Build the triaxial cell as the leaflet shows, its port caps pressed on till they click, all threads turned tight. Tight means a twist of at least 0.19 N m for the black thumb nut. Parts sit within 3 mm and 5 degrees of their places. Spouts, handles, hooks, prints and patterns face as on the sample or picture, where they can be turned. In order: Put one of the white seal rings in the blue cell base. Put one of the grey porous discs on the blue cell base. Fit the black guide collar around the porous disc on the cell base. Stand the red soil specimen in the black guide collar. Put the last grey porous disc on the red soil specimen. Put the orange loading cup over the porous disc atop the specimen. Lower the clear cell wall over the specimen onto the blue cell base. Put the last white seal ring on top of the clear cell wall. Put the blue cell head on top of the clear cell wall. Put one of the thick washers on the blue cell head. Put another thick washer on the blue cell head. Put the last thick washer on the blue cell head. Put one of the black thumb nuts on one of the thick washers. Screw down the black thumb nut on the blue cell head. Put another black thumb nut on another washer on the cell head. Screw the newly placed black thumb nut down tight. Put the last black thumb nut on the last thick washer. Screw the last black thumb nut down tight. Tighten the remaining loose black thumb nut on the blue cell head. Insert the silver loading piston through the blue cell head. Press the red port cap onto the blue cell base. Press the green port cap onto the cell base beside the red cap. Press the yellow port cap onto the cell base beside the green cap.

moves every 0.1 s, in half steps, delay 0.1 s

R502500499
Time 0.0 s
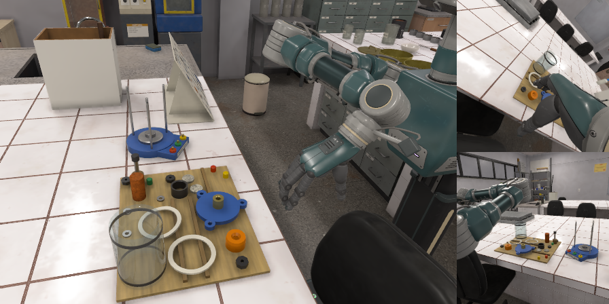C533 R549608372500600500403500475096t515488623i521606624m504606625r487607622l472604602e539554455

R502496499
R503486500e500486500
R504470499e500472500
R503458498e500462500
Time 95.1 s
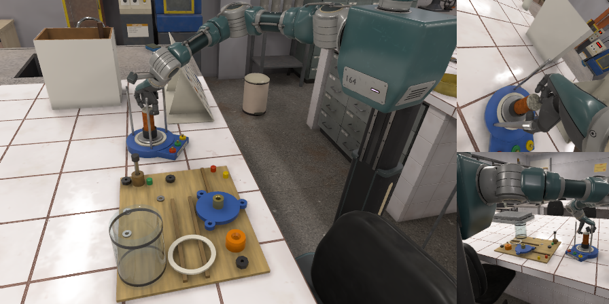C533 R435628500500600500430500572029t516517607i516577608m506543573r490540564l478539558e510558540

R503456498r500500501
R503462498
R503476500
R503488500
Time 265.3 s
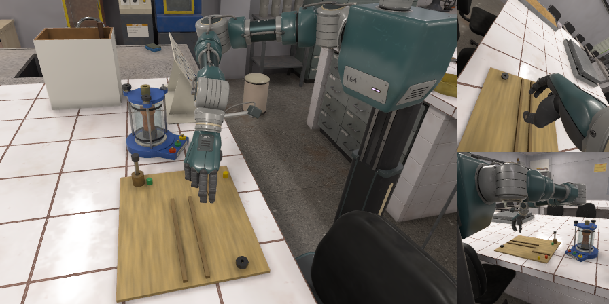C533 R495625395500600501494501400041t515518624i523575626m506575626r490541566l479539560e492562500

R535516451500462500500e497514447
R535514451500462500500e501516444
R537516452500462500500e503516440
R537518452498462501500
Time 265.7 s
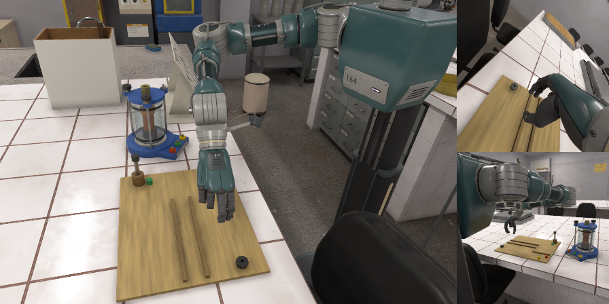C533 R503628384500600501523501403041t515518624i523575626m506575626r490541566l479539560e491565487

R537522452498462501500
R535528453500464500500
R533548457500466500500
R526562465500472500500
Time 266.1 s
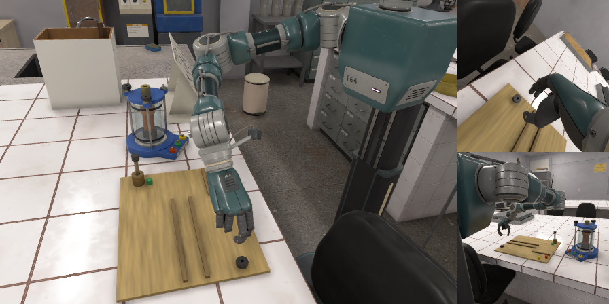C533 R510633374500600501549501413041t515518624i523575626m506575626r490541566l479539560e493570474

R517564480500484500500
R510552493498492501500
R504528499
hold
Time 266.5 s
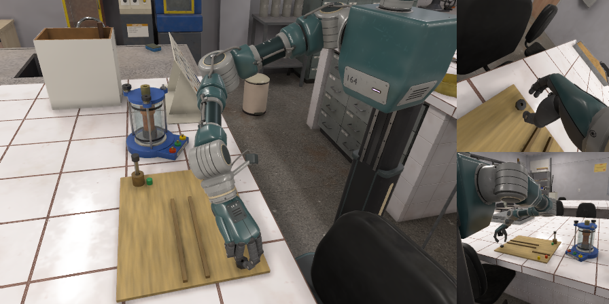C533 R514646368500600500561500421041t515518624i523575626m506575626r490541566l479539560e498579465

hold
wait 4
R501500502
hold
hold
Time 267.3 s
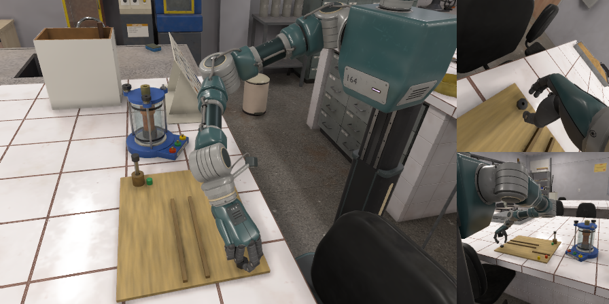C533 R513647369500600500561500421041t515518624i523575626m506575626r490541566l479539560e498579466

R503502500
R505516504500498500500e502504496
R508530507500496500500
R506534505
